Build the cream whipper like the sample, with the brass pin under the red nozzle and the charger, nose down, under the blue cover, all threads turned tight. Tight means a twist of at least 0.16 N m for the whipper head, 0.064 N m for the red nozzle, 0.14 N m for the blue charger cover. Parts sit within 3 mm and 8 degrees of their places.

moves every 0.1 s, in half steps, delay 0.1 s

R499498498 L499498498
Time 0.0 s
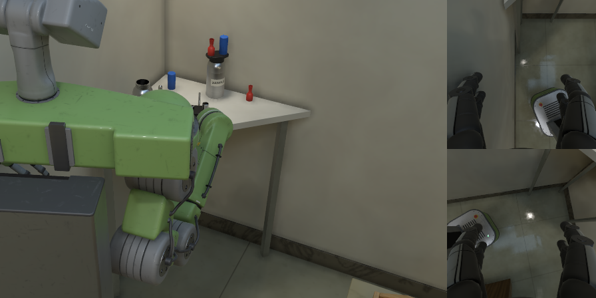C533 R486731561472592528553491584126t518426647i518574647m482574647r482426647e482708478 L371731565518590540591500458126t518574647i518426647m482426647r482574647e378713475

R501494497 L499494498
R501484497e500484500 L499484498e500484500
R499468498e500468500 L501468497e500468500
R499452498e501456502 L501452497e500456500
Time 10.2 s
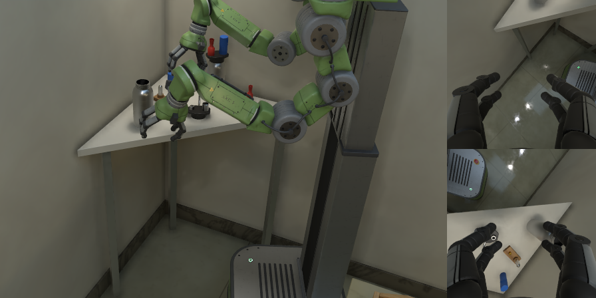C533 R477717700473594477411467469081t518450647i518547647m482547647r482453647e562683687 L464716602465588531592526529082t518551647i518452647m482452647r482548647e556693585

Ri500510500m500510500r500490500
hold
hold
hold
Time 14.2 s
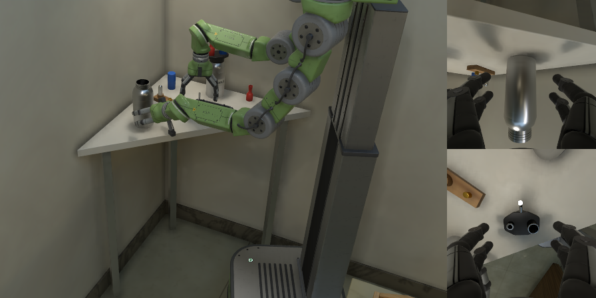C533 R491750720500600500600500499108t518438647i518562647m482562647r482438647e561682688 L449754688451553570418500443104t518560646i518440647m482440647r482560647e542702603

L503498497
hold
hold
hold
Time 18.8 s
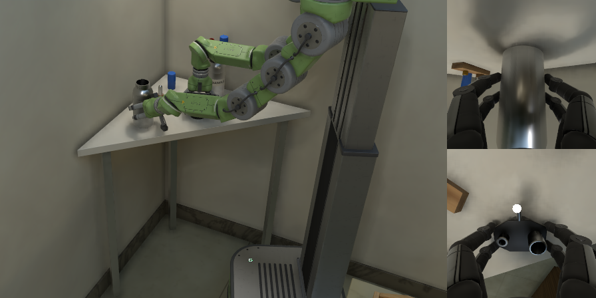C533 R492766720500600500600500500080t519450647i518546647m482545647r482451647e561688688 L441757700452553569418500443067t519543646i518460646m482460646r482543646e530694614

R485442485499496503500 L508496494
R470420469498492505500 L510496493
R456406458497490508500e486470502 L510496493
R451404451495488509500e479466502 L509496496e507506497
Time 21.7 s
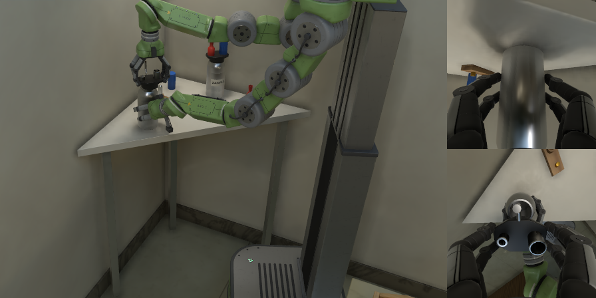C533 R448719691500600500593500538080t519450647i518546647m482545647r482451647e525667687 L446757698452553569418500443067t519543647i518460646m482460646r482543646e535698611

R492502532i502472496m502473496r502532496
R491502534i502472496m502473496r502532496
R494504527i502472496m502473496r502532496
R495500515i502472496m502473496r502532496
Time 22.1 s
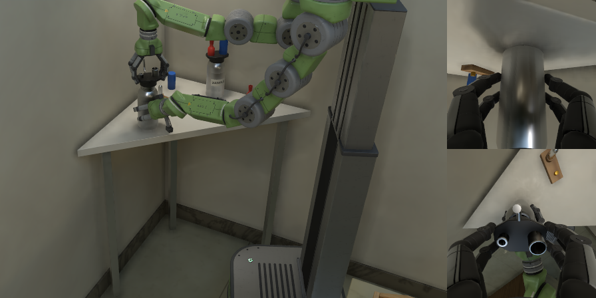C533 R446720697500600500593500538080t519450647i518546647m482545647r482451647e524667689 L446757698452553569418500443067t519543647i518460646m482460646r482543646e535698611

Ri502472496m502473496r502532496
Ri502472496m502473496r502532496
Ri502472496m502473496r502532496
R504498498i502472496m502473496r502532496
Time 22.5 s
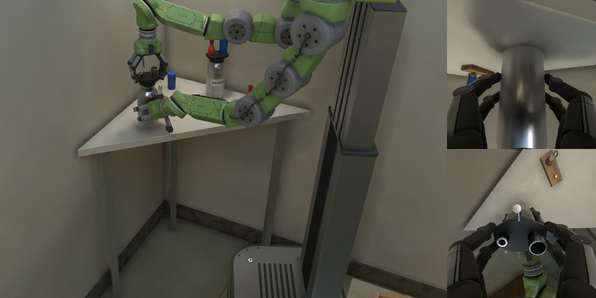C533 R446721698500600500593500538080t519450647i518546647m482545647r482451647e523667690 L446757698452553569418500443067t519543647i518460646m482460646r482543646e535698611

Ri502472496m502473496r502532496
Ri502472496m502473496r502532496
R504496498i502472496m502473496r502532496
R506496498i502472496m502473496r502532496
Ri502472496m502473496r502532496
Ri502472496m502473496r502532496
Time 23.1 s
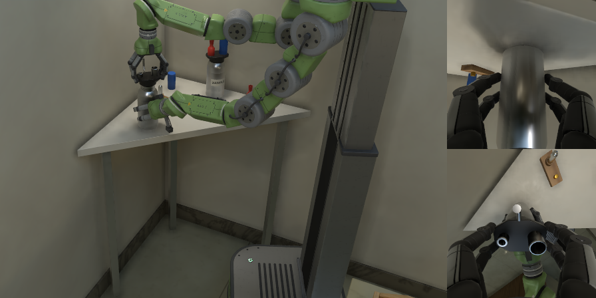C533 R446721698500600500593500538080t519450647i518546647m482545647r482451647e523667690 L446757698452553569418500443067t519543647i518460646m482460646r482543646e535698611

Ri502472496m502473496r502532496
Ri502472496m502473496r502532496
R501498497i502472496m502473496r502532496
R501500497i502472496m502473496r502532496
R501504497i502472496m502473496r502532496
R503506497i502472496m502473496r502532496
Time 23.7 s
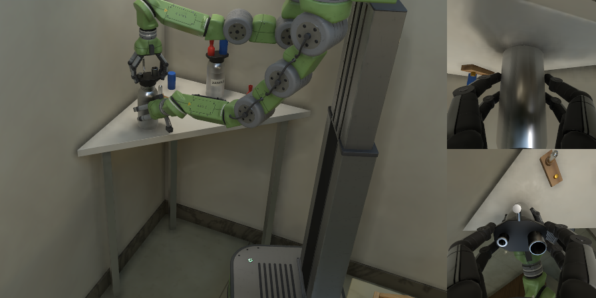C533 R446721698500600500593500538080t519450647i518546647m482545647r482451647e523667690 L446757698452553569418500443067t519543647i518460646m482460646r482543646e535698611

R503508497i502472496m502473496r502532496
R504508498i502472496m502473496r502532496
R502508499i502472496m502473496r502532496
R502508499i502472496m502473496r502532496
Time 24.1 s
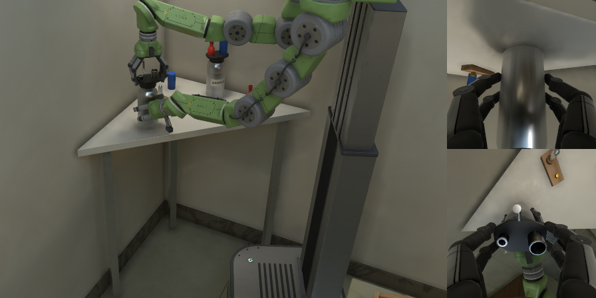C533 R446723698500600500593500538080t519450647i518546647m482545647r482451647e523668690 L446757698452553569418500443067t519543647i518460646m482460646r482543646e535698611

R503508497i502472496m502473496r502532496
R503508497502506499500i502472496m502473496r502532496
R503504497502546499500i502472496m502473496r502532496
R502502495500590500500i502472496m502473496r502532496 L501496497
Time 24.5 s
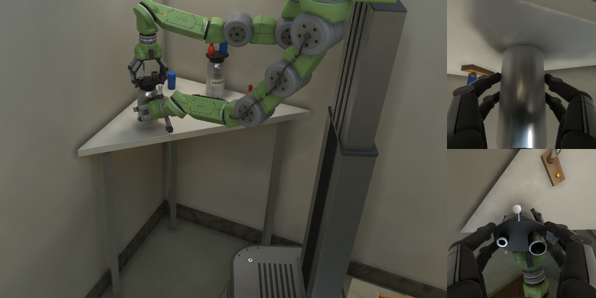C533 R446725698500600500593500536080t519450647i518546647m482545647r482451647e523669690 L446757698452553569418500443067t519543647i518460646m482460646r482543646e535698611

R502502495500614500500i502472496m502473496r502532496
R502502495500618500500i502472496m502473496r502532496
R502502495500620500500i503472496m503473496r503532496
R500502496500620500500i503472496m503473496r503532496
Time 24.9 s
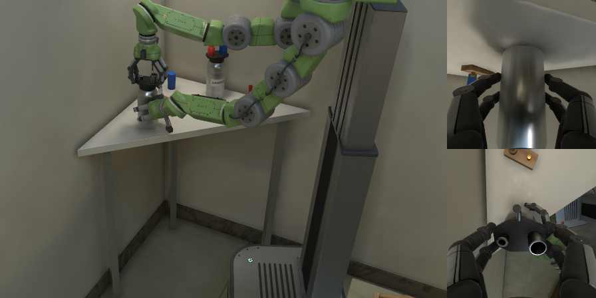C533 R446725698500600500590500457080t519450647i518546647m482545647r482451647e522674689 L446757698452554569418500443067t519543647i518460646m482460646r482543646e535698611

R500502496502620499500t498516500i503472496m503473496r503532496
R501502497502620499500i503472496m503473496r503532496
R501500497500618500500i503472496m503473496r503532496
R502502499500618500500i503472496m503473496r503532496e492508501
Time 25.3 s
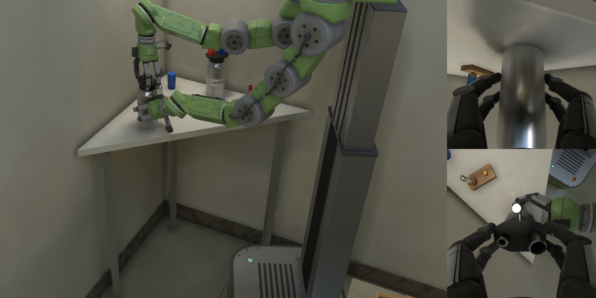C533 R445725697500600501537501407080t518450647i518546647m482545647r482451647e521676689 L446757698452554569418500443067t519543647i518460646m482460646r482543646e535698611

R501502502500618500500i503472496m503473496r503532496
R503502501500620500500i503472496m503473496r503532496
R503500501500620500500i503472496m503473496r503532496
R503500501500618500500i503472496m503473496r503532496
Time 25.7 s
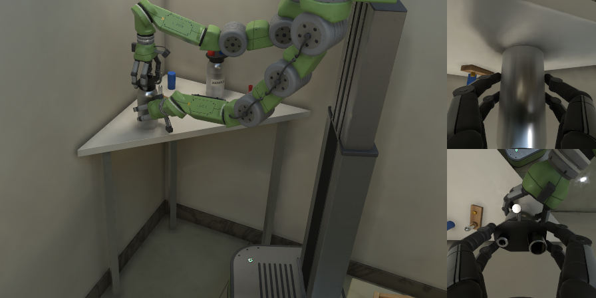C533 R444725698500600500446500416080t518450647i518546647m482545647r482451647e519679690 L446757698452554569418500443067t519543647i518460646m482460646r482543646e535698611

R503502503500618500500i503472496m503473496r503532496
R505502502500620500500i503472496m503473496r503532496
R505502502500620500500i503472496m503473496r503532496
R505502502499618498500i503472496m503472496r503532496
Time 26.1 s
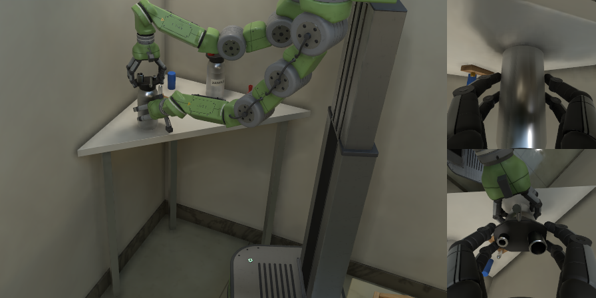C533 R444726698500600500403500475080t518450647i518546647m482545647r482451647e519682690 L446757698452554569418500443067t519543647i518460646m482460646r482543646e535698611

R507502501499618498500i503472496m503473496r503532496
R506502499500612500500i503472496m503473496r503532496
R506500499502572499500i503472496m503473496r503532496
Ri503472496m503473496r502532496
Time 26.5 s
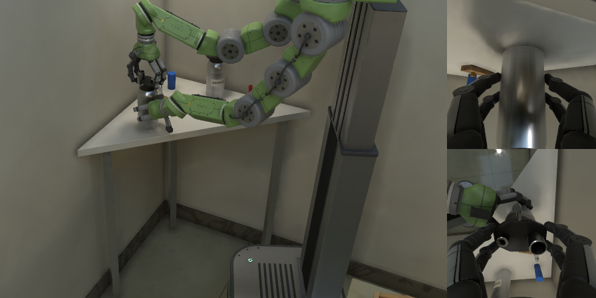C533 R444726699500600500420500560080t518450647i518546647m482545647r482451647e518685690 L446757698452554569418500443067t519543647i518460646m482460646r482543646e535698611

R506500498499504498500i502472496m502473496r502532496
Ri502472496m502473496r502532495
Ri502472496m502473496r502532495
R504496498500500500500i502472496m502473496r502532496
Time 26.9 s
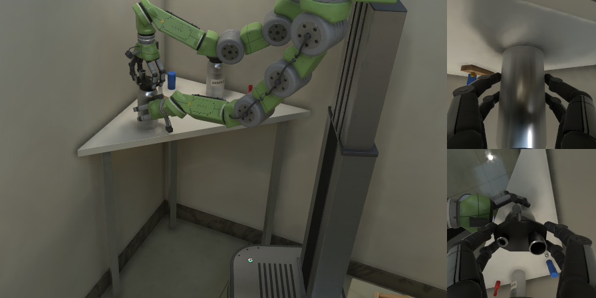C533 R445726699500600500424500564080t518450647i518546647m482545647r482451647e518685690 L446757698452553569418500443067t519543647i518460646m482460646r482543646e535698611

Ri502472496m502473496r502532496
Ri502472496m502473496r502532496
Ri502472496m502473496r502532496
R504496498500500500500i502472496m502473496r502532496
Ri502472496m502473496r502532496
Ri502472496m502473496r502532496
Ri502472496m502473496r502532496
Rt499515500i502473496m502474496r502531496
R503498497t500508500i501487499m501487499r501515499 Lt500482497i501530494m501530493
Rt500499500i500500501m500500501r500500501
Ri500501500m500501500r500499500
Rt500498500i500501500m500501500r500499500
R504498498t500498500i500501500m500501500r500498500
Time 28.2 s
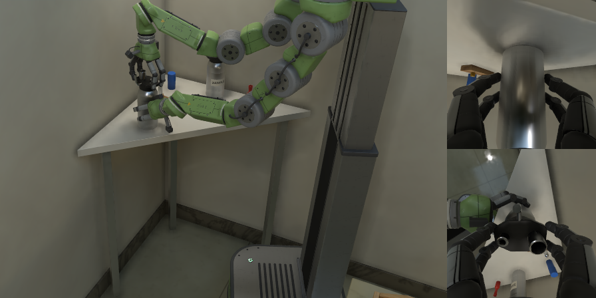C533 R445725699500600500424500565085t519448647i518549647m482548647r482449647e518685690 L446757698451553569418500443067t519543646i518460646m482460646r482543646e535698611

Rt500497500i500502500m500502500r500497500
Rt500494500i500508500m500509500r500493500
Rt500497499m500508499r500495499
Ri500505499r500498499
hold
